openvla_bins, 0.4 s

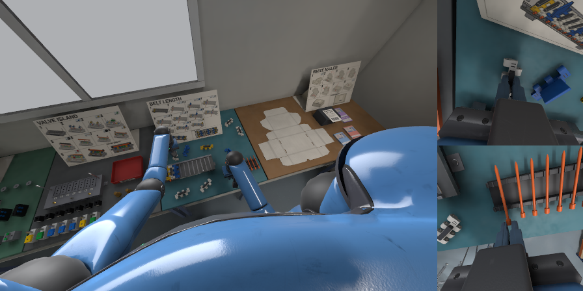R 69 178 834, 0 53 85, 96 -23 15, 7. L -286 53 936, 0 53 85, 92 -33 20, 9. Base. Camera 848, 0 -53 -85

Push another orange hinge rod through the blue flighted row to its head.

62 149 95 121 108 141 0 128 128 128 128 128 128 1 128 128 128
